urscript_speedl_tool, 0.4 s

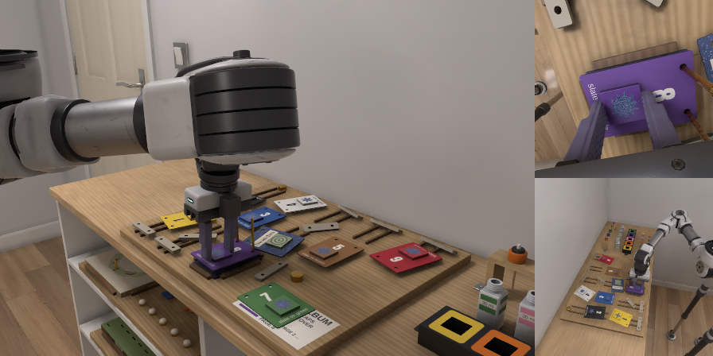R -98 397 787, -7 100 1, 77 5 63, 37. Base. Camera 448, -1 32 95, 100 2 0

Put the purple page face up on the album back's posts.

speedl(in_tool([-0.003, 0.005, 0.013, 0.00, 0.00, 0.00]), a=5)
rq_move(192)
set_base([0.000, 0.000, 0.000])
